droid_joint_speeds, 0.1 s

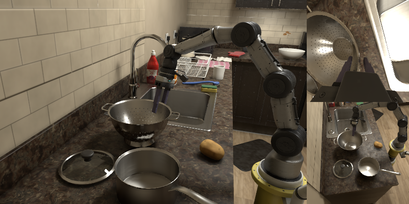R joints 22 20 14 81 20 65 -4, 465 -105 94, 13 28 -95, -42 -85 -31, 35. Camera 233 782 491, 26 -89 -37, -96 -29 3

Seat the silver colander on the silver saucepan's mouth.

[0.00, 0.01, -0.01, -0.02, -0.01, 0.03, 0.01, 1.00]
